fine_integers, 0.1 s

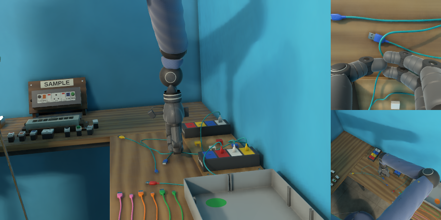R 711 -90 28, 1 -1 -100, 19 98 -1, 0, tips 0 -9 160, 15 5 161, -15 5 161. Base. Camera 340 -1481 537, 23 94 -24, 97 -25 -6
71148,-9021,2843,2997,31203,-150,0,0,-916,15956,1517,503,16054,-1517,467,16095,0,0,0

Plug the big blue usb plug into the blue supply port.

70106,-11461,3717,3270,31185,-134,0,0,-457,15616,1517,142,15873,-1517,68,15894,3,0,4
